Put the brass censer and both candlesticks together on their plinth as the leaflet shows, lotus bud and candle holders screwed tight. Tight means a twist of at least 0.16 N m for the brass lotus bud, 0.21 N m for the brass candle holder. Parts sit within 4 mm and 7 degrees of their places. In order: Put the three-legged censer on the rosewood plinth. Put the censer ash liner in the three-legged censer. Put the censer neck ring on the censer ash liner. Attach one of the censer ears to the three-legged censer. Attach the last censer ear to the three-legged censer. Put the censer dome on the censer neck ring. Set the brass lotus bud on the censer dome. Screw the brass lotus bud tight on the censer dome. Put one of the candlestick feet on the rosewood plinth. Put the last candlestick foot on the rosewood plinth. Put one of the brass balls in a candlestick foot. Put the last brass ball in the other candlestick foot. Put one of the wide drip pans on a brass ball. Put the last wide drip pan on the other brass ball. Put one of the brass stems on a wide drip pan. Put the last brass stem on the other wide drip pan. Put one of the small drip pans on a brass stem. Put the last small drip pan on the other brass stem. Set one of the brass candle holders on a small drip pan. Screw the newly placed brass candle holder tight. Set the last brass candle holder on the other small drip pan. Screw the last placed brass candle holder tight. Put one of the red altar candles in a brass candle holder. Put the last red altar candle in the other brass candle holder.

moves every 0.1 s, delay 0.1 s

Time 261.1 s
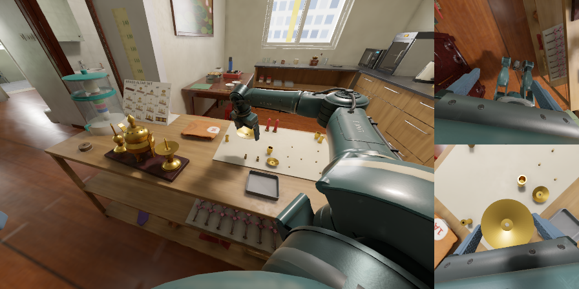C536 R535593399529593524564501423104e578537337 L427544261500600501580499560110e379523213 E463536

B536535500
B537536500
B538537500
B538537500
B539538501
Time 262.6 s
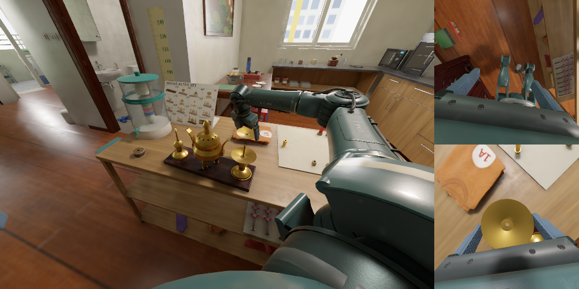C536 R535593399529593524564501423104e578537337 L427544261500600501580499560110e379523213 E463536

B519519500
B516516500
B512512500
B508508500
B505504500
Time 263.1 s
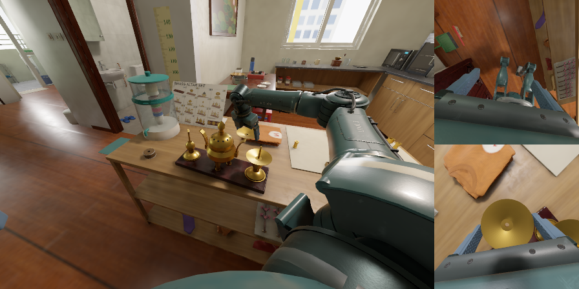C536 R536593399529593524564501423104e578537337 L427544261500600501580499560110e379523213 E463536

hold
hold
hold
hold
hold
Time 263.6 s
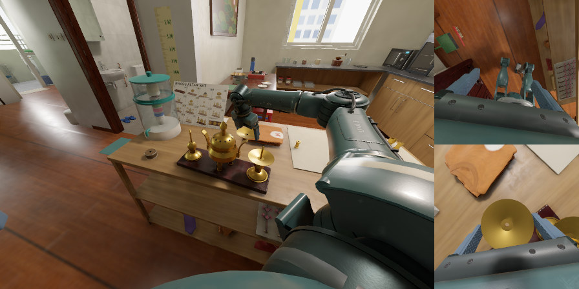C536 R535593399529593524564501423104e577537337 L427544261500600501580499560110e379523213 E463536

R500492500
R500482500
R498468500
R493459501
R476465505
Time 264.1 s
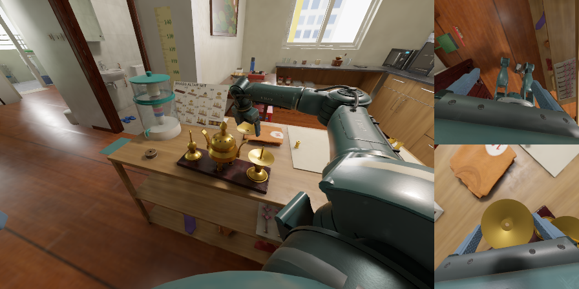C536 R535585399529593524563501423104e577536337 L427544261500600501580499560110e379523213 E463536

R458476508500501500500
R448487510
R445495510500501499500
R444498509501501500500
R444499506501501500500
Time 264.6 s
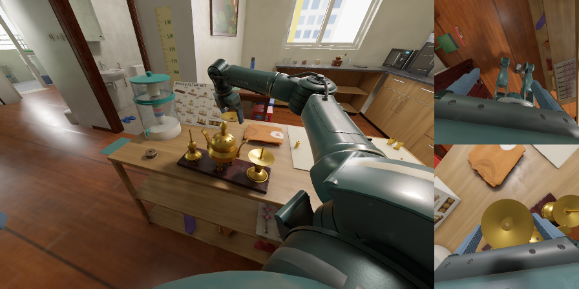C536 R513573403529593523562500422104e555530343 L427544261500600501580499560110e379523213 E463536

R444498500
R443498494500501500500
R445498487
R447498480501501501500
R450498474
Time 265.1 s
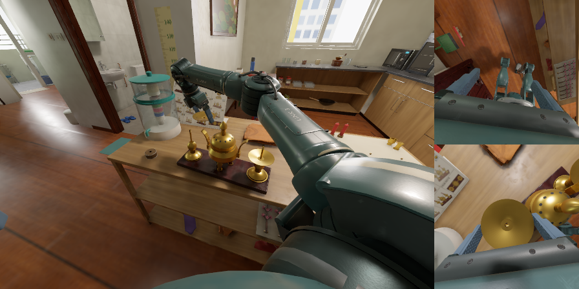C536 R482573400530593522561499421104e524530341 L427544261500600501580499560110e379523213 E463536

R452499471500501500500
R456503471
R462507474
R476512484
R490514493
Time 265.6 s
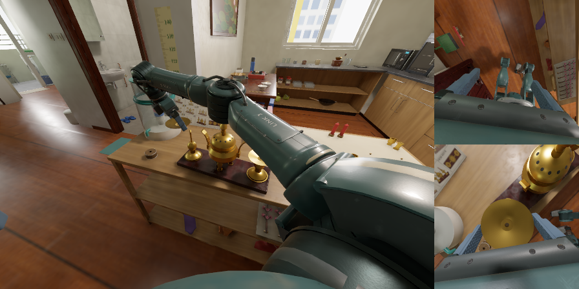C536 R457574385530593522559500420104e504531333 L427544261500600501580499560110e379523213 E463536

R498509499
hold
hold
hold
R506501504
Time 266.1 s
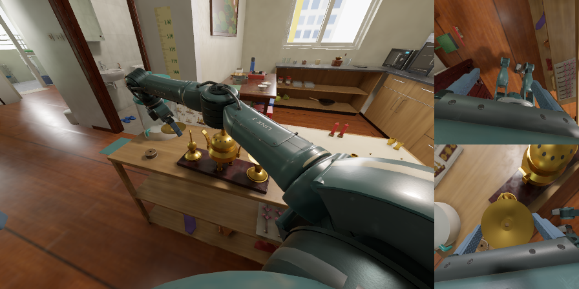C536 R454578383530593522560500420104e502533332 L427544261500600501580499560110e379523213 E463536

R513501509
R519502513501501500500
R522502516
R523502517
R521503516
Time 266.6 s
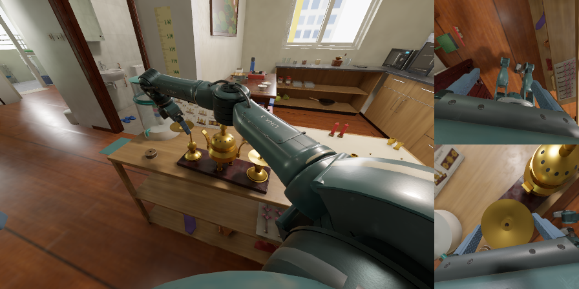C536 R463579390530593522559501419104e509533336 L427544261500600501580499560110e379523213 E463536

R515505510
R508507505
hold
R500501500
hold
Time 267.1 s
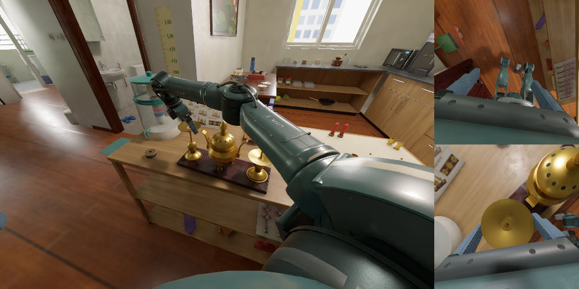C536 R468582394530593523559501419104e514534339 L427544261500600501580499560110e379523213 E463536

hold
R500501500500499500500
R500503501
R500505500
R500505500
R500506500
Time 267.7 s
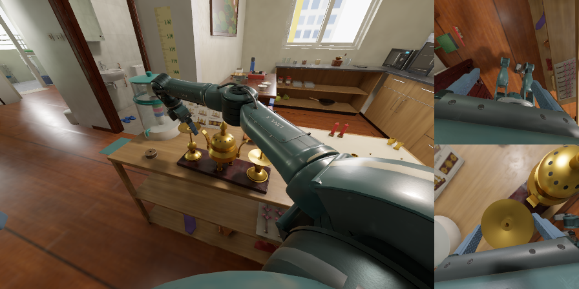C536 R468584394530593523560501420104e514535339 L427544261500600501580499560110e379523213 E463536

R500507500
R500507500
R500506500
hold
hold
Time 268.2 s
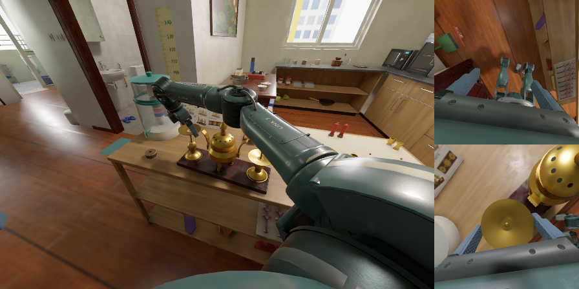C536 R468586394530593523560501420104e514536339 L427544261500600501580499560110e379523213 E463536

R500503500
R501502501
R500501501
hold
R499501500
hold
R499501499
hold
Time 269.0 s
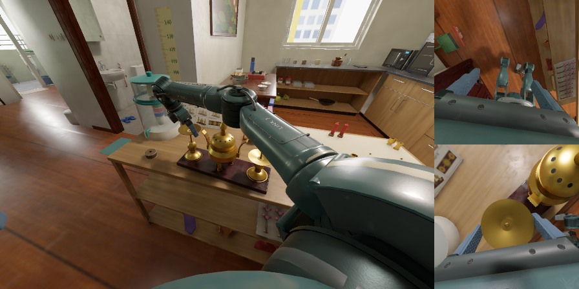C536 R468586394530593523559501420104e514536339 L427544261500600501580499560110e379523213 E463536

R501501499
hold
R501501500
R501499501
R500499501
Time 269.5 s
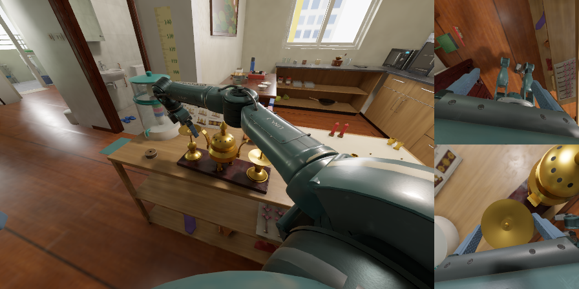C536 R468586394530593523560501420104e515536339 L427544261500600501580499560110e379523213 E463536

R500499502
R499499501
hold
hold
R500500500
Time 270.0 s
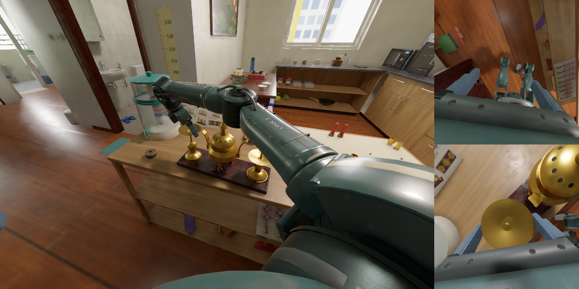C536 R468586394530593523560501420104e514536339 L427544261500600501580499560110e379523213 E463536

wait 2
R500506500
R500514500
R500521500
R500523500
R500520500
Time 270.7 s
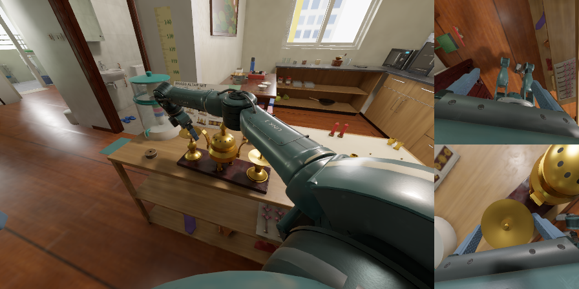C536 R468592394530593523560501420104e514539339 L427544261500600501580499560110e379523213 E463536

R500515500
R500511500
R500507500
R500503500
hold
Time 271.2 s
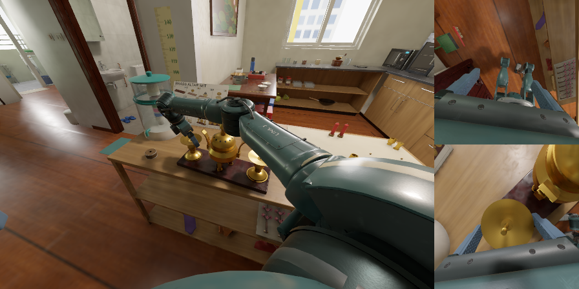C536 R468600394530593523560501420104e514543339 L427544261500600501580499560110e379523213 E463536

hold
R500501500500500500514
hold
R500500500
hold
hold
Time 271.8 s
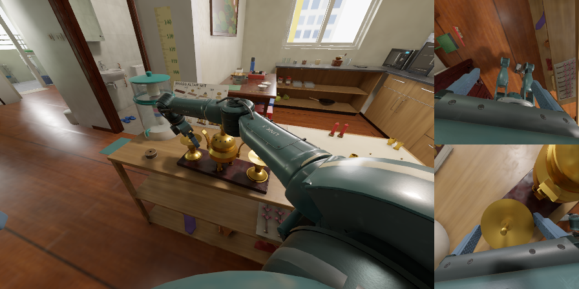C536 R468600394530593523560501420110e514543339 L427544261500600501580499560110e379523213 E463536

hold
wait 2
R500492500
R500483500
R500471500
R500462500
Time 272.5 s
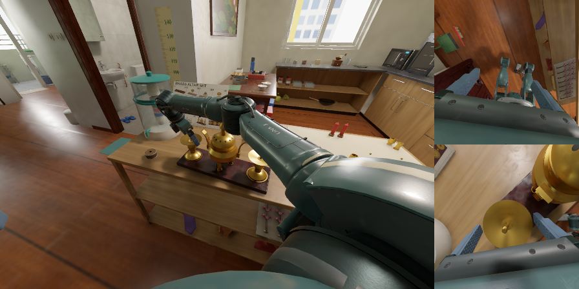C536 R468596394530593523559501420110e514541339 L427544261500600501580499560110e379523213 E463536

R500453500
R503451501500500499460
R517462507500500499460e510478500
R534478513500499499460
R546495519500499499460
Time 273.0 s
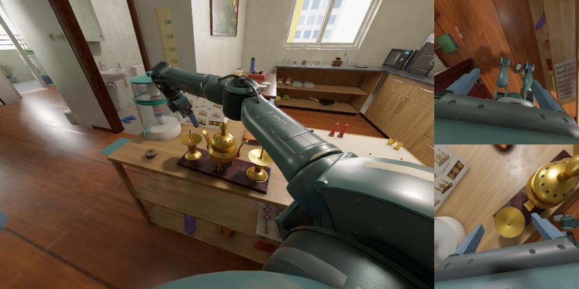C536 R471573396530592523560501420098e516530339 L427544261500600501580499560110e379523213 E463536

R551508521501499499460
R553514522501499499466
R553515521
R552515521500499500500
R552514521501499499500
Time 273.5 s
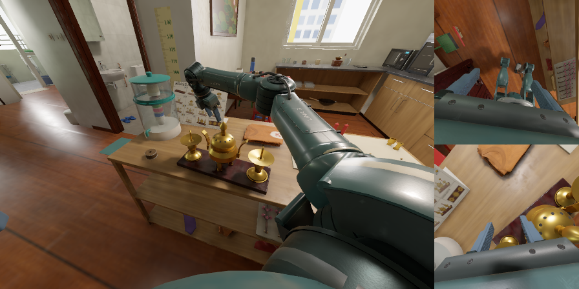C536 R502577408531592525561501421048e543532344 L427545261500600501580499560110e379523213 E463536

R552514520501499499500
R553515520501499499500
R554515519501499499500
R554515516500499499500
R555515512501499499500
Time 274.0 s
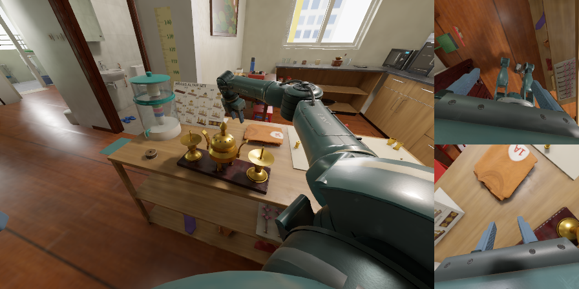C536 R528584419532591527563501422046e556535344 L427544261500600501580499560110e379523213 E463536

R556515508501498499500
R556515505
R556515502501499499500
R556515499
R556515497501499499500
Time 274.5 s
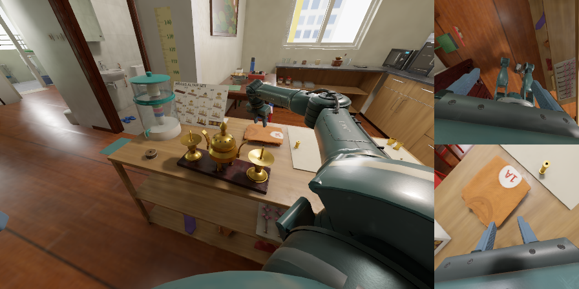C536 R559593424532590529565501424046e573540339 L427545261500600501580499560110e379523213 E463536

R555516496
R555515495501499499500
R556515495501499499500
R555515496501499499500
R554515496
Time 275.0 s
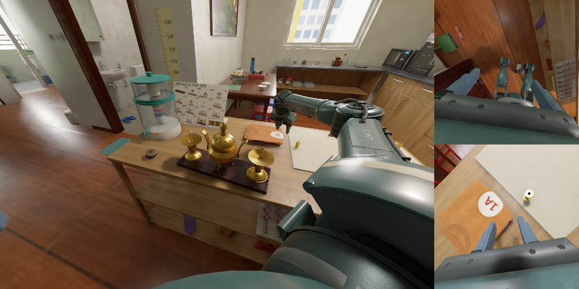C536 R590602422533589531566501425046e587543332 L427544261500600501580499560110e379523213 E463536

R549513496500499499500
R536509498
R523506499501499500500
R510503499
hold
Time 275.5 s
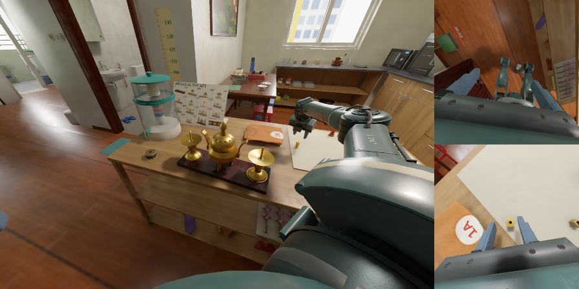C536 R613608421533589532568501426046e590546329 L427544261500600501580499560110e379523213 E463536

hold
hold
R500505501
R500512501
R500519500
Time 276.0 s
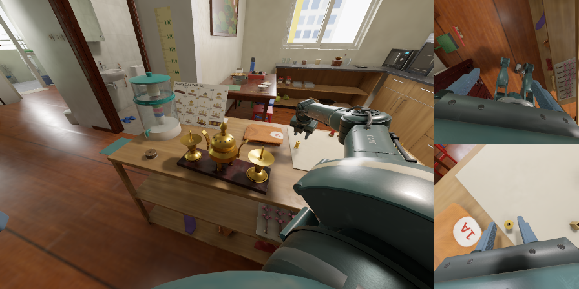C536 R614610421533589532568502426046e590546329 L427544261500600501580499560110e379523213 E463536

R500524500
R500523500
R500519500
R500514500
R500509500
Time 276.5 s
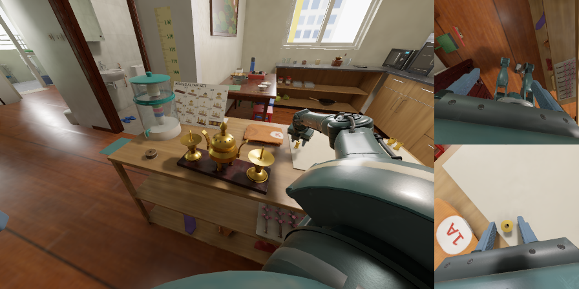C536 R614622421533589532568501426046e586551332 L427544261500600501580499560110e379523213 E463536

R500505500
hold
R500500500
R500500500500500500471
hold
hold
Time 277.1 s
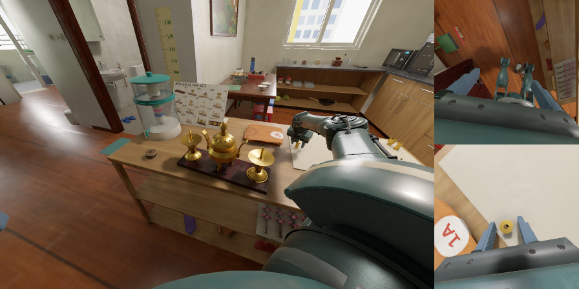C536 R614624421533589532568501426046e585552332 L427545261500600501580499560110e379523213 E463536

hold
hold
hold
hold
hold
R500493500
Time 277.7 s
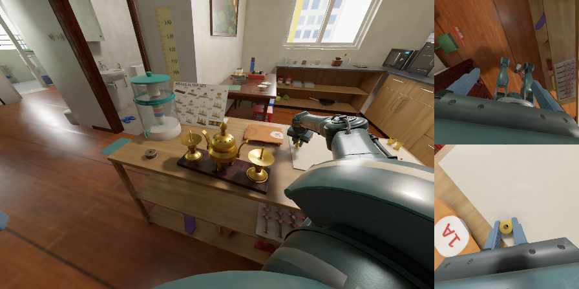C536 R614624421533589532568501426023e585552332 L427544261500600501580499560110e379523213 E463536

R500485500
R500473499
R498462500
R491456498
R481457496
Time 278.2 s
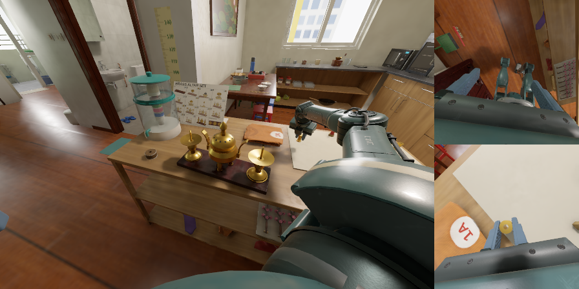C536 R613610421533589532568501426023e590547330 L427544261500600501580499560110e379523213 E463536

R465466494500499500500
R451477491500497500500
R445482490500497500500
R443485489499498500500e497494502 Le500500499
R442487489499498500500e493493506
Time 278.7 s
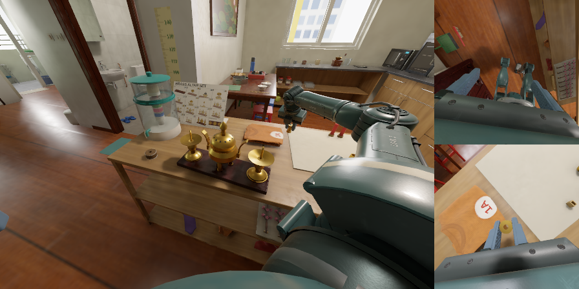C536 R590593416532588534570502429023e596543325 L427544261500600501580499560110e379523213 E463536

R442487490499497500500
R443488489499497500500
R442487489500497500500
R443486489
R443487489499498501500
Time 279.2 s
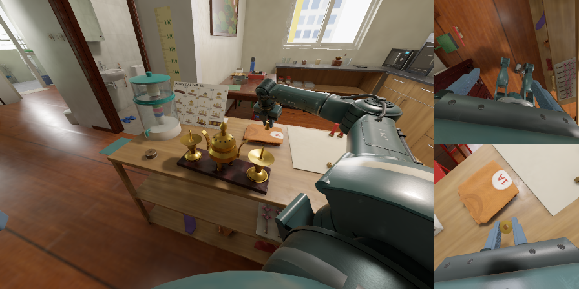C536 R559585409531588536574501433023e590540330 L427544261500600501580499560110e379523213 E463536

R443487490499497501500e474488515
R444487490500497500500e472489515
R444485489500497500500e469491515
R444487489500497500500e466490514
R443486490500498500500
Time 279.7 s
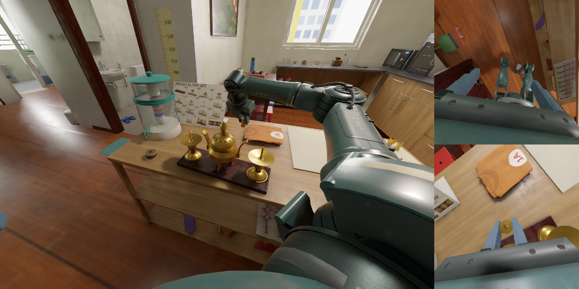C536 R527578403529588537577501437023e575535338 L427544261500600501580499560110e379523213 E463536

R443486489500498500500
R444486489500497500500
R444486489500497500500
R444486490500497500500
R443486489500497500500
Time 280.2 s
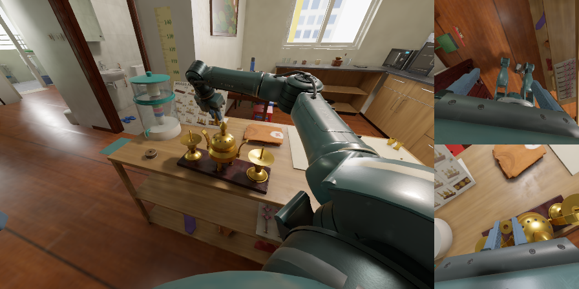C536 R496570396528588538580501440023e552530343 L427544261500600501580499560110e379523213 E463536

R444486489500497501500
R445489490
R455504492501498500500
R467521494501498500500
R483525497
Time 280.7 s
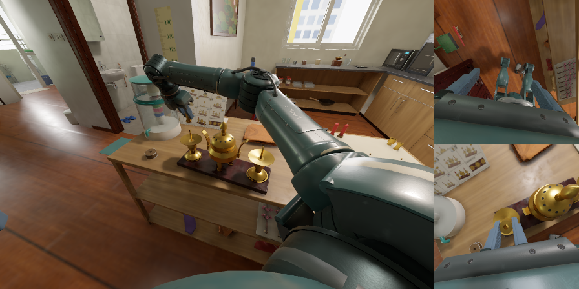C536 R468568390526588539583501444023e525527341 L427544261500600501580499560110e379523213 E463536

R495520499
R500511500
hold
hold
R505501507
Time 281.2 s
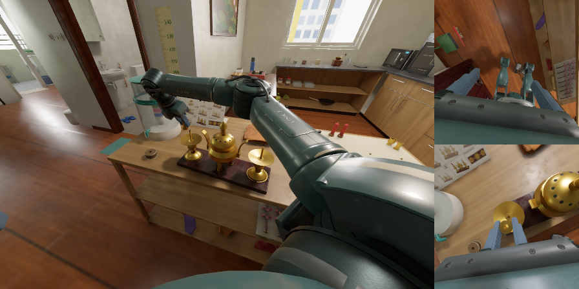C536 R465575390525588539583501444023e521531341 L427544261500600501580499560110e379523213 E463536

R510503513
R510507512
R506509508
R502506504
hold
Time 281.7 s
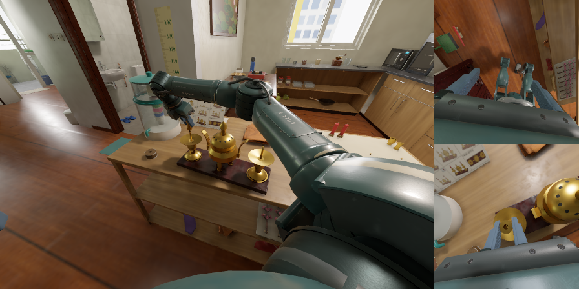C536 R468578395525588539583501444023e523533342 L427544261500600501580499560110e379523213 E463536

R500499500
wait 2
R500501500
R500504500
R500505500
R500506500
R500507500
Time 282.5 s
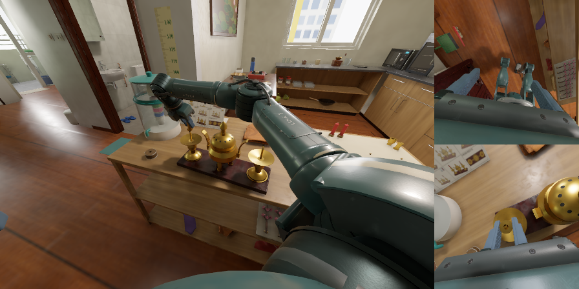C536 R468580395525588539583501444023e523534342 L427544261500600501580499560110e379523213 E463536

R500507500
R500507500
R500506499
R500505499499500500500
hold
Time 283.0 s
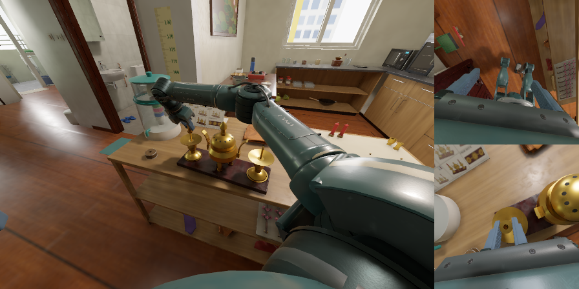C536 R468583395525588540583502444023e523535342 L427544261500600501580499560110e379523213 E463536

hold
R501503500
hold
R500502501
hold
R499502500
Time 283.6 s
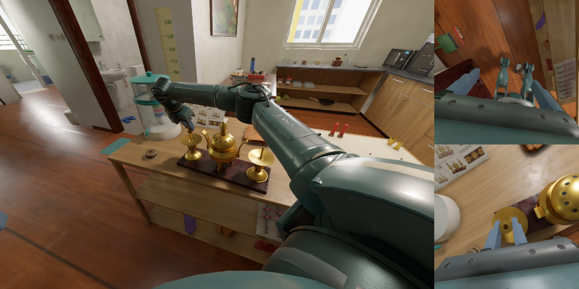C536 R468583395525589539583501444023e523535342 L427544261500600501580499560110e379523213 E463536

R499500499
R499499498
Re501495499
R501500499
hold
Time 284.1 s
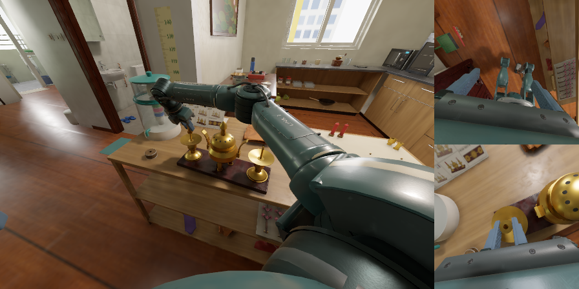C536 R468583395525589539583501444023e523534342 L427544261500600501580499560110e379523213 E463536

R502500501
hold
R501499501
R500499501
R499500501
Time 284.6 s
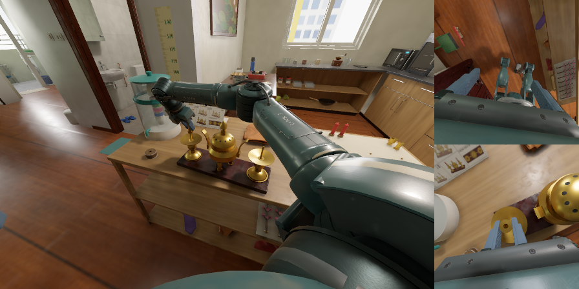C536 R469583395525589539583501444022e523534342 L427544261500600501580499560110e379523213 E463536

R499500501
R499500500
hold
hold
R499505500
R499511500
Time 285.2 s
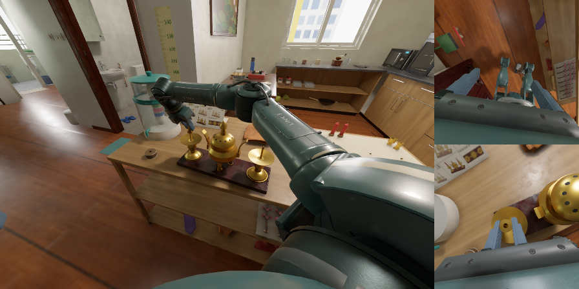C536 R468583395525589539583501444022e523534342 L427544261500600501580499560110e379523213 E463536

R500518500
R500521500
R500517500
R501513500500500500500
R501509501
